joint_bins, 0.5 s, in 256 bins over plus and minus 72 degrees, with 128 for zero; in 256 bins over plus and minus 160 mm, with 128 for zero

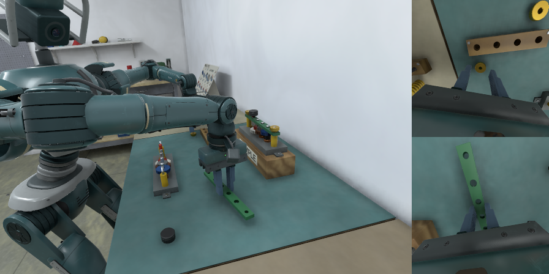R joints 98 23 -107 79 -80 78 -71, 532 -108 41, 0 0 -100, -83 -56 0, 21. L joints 120 82 -127 124 -90 82 43, 344 355 42, 0 0 -100, 3 -100 0, 41. Torso joints 346. Base. Camera 593 -595 384, -18 91 -37, 98 16 -8

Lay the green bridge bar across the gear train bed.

143 129 134 158 136 134 164 0 128 128 128 128 128 128 128 95 128 128 128 128
